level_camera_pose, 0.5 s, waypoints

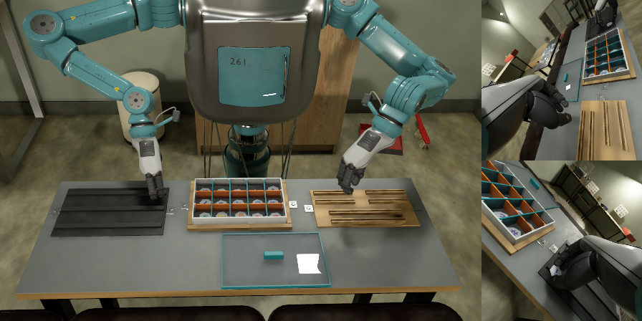R -203 765 765, 0 100 -2, 18 -2 -98, 19, tips 15 29 125, 24 63 126, 7 64 126. L 257 666 689, 0 100 0, 75 0 67, 12, tips 13 -33 124, 21 -61 125, 4 -61 125. Base. Camera 784, 1 66 75, 100 -1 0
R449691441500600498518498402019t500500500i500500500m500500500 L564667422500600500575500567012t500500500i500500500m500500500 B500500500

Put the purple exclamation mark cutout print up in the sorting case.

R449691441500600498518498402000t501510497i499495498m499495498 L564667422500600500575500567013
